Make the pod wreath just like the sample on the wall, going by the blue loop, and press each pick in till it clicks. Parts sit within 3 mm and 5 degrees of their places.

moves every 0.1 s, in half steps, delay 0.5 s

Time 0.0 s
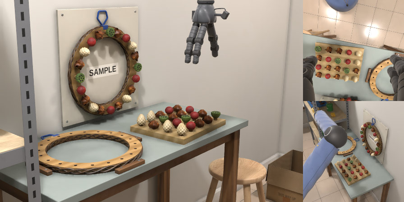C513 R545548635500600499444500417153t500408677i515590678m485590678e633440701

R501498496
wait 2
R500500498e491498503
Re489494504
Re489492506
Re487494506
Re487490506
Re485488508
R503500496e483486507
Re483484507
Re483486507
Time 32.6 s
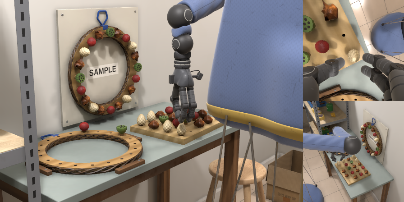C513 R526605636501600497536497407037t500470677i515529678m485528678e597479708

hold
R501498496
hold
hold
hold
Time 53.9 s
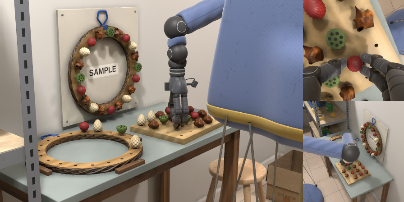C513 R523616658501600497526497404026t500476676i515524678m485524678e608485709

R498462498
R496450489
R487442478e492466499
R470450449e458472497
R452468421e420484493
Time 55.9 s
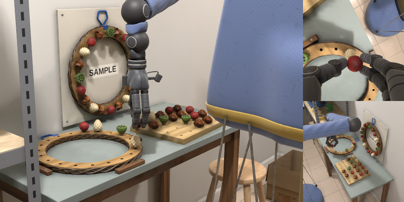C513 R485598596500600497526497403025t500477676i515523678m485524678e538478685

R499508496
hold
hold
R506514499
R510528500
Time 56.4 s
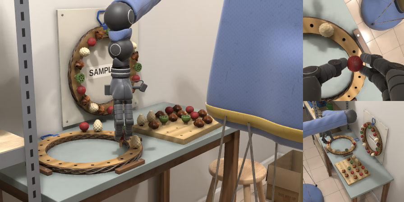C513 R473603577499600496526496404025t500477676i515523678m485524678e519476671

R508534499
R502528498
R500522498
R500516498
R500508498
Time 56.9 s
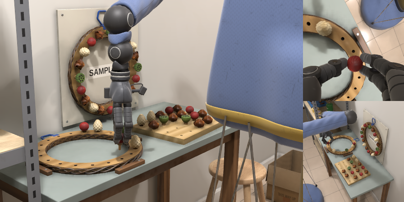C513 R474605577498600495526496404025t500477676i515523678m485524678e519478671

hold
hold
R500508498t500511497i500490497m500491498
R500516498t500504499i500497499m500497499
R500514498t500499500i500501500m500501500
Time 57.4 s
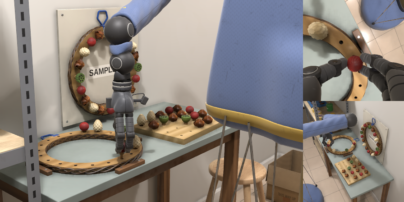C513 R475612577498600495526496404025t500477676i515523678m485524678e519484671

Rt500498500i500502500m500502500
Rt500497500i500503500m500503500
hold
Ri500502500
R500492498t500499500
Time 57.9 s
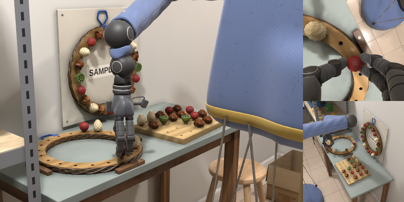C513 R475615578499600495526496404026t500476677i515524678m485524678e519486671

R500476498t500498500i500501500
R500462502
R495464517
R489474529
R490488525
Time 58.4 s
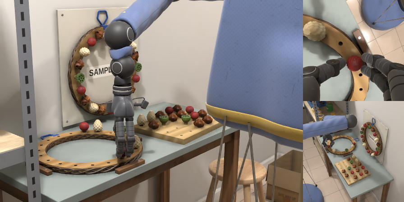C513 R475615578498600495526496404033t500472677i515527678m485528678e519487671

R494500515
R497510506
R500516498
R503514496
R500510498i500502501
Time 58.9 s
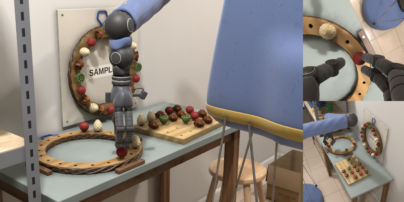C513 R473608582498600495526496404035t500471677i515528678m485528678e522482673

hold
Ri500503502m500501501
R500504500t500497500i500506502m500504501
R503482507i500506502m500504501
R510458516t500498500i500506502m500504500
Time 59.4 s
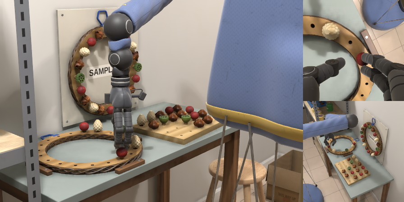C513 R473610583499600495526495404034t500471677i515526677m485527678e523483675

R522454542502498500500i500502500m500501500
R535468570502496500500i500499500
R546486594502496498500i500498499m500499500e587478563
R550494607502494498500e595480562
R549498611500494498500e607486564
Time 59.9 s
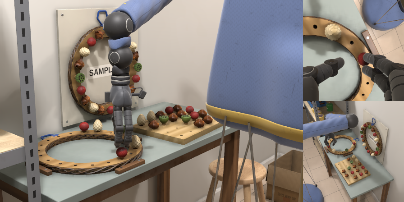C513 R473608585499600495526495404041t500468677i515531679m485531678e524482675

R551498613500494498500e610490558
R553500614502492498500e611494552
R553496614502492498500e612492546
R553498614502492498500e609492540
R550496615502494498500e606492533
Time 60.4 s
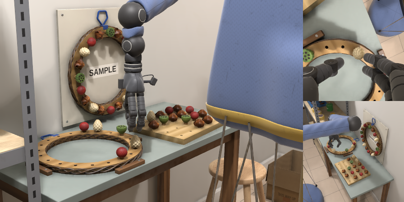C513 R484602607499600496530496405041t500468677i515531678m485531678e542475688

R551498613502494498500e607494529
R548498607502494498500e601498524
R543498596502494498500e586498518
R536500581e571500513
R527506559e549504508
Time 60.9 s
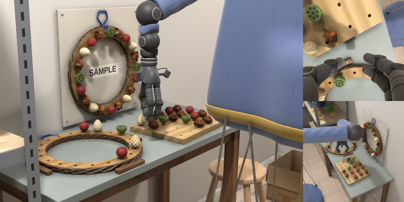C513 R497602638500600496536496407041t500468677i515531678m485531678e572472701

R520510542e536508506
R511506520502498500500e520506503
R503500505
hold
hold
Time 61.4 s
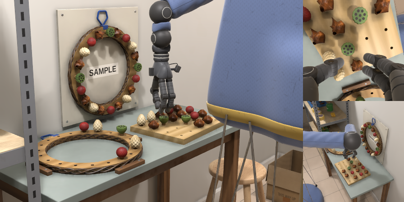C513 R509603664501600496540496409041t500468677i515531678m485531678e596471707

hold
hold
R498514498
R498532498
R498538498
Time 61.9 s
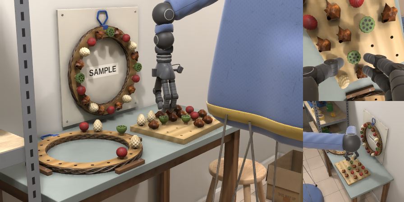C513 R511604668501600497541497409041t500468677i515531678m485531678e600471707

R498530498
R500524498
R503518496
R500508498
hold
hold
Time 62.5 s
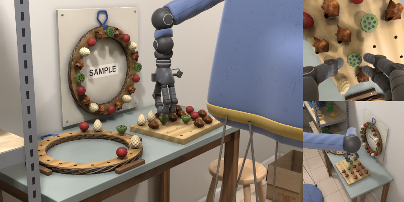C513 R511610668501600497541497409041t500468677i515531678m485531678e599475708

hold
Rt500505500i500495500m500494500
hold
R501498496t500505500i500495500m500494500
Rt500505500i500495500m500494500
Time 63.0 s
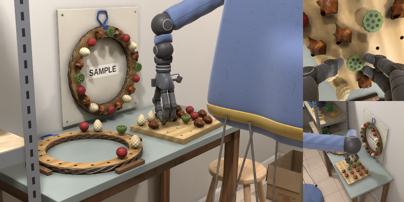C513 R510614669501600497541497409041t500468677i515531678m485531678e598477708

Rt500501500i500495500m500494500
Rt500505498i500497499m500496498
Rt500514495i500491497m500490496
R500498498t500523491i500485495m500485494
Rt500523491i500484494m500483494
Rt500523491i500482494m500482494
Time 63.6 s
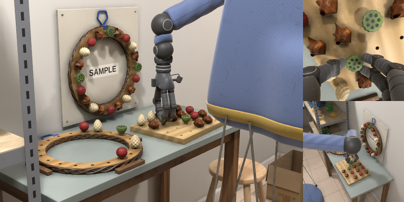C513 R511614668501600497541497409030t500473677i515525678m485525679e598478708

hold
hold
R500488498
R500480498
R500474498
R501472496
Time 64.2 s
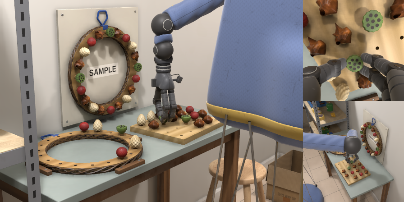C513 R511614668501600497541497409026t500475676i515524678m485524678e598478708

R501468496
R499462496
R491450494
R479444491e485468494
R451450480
R420466467
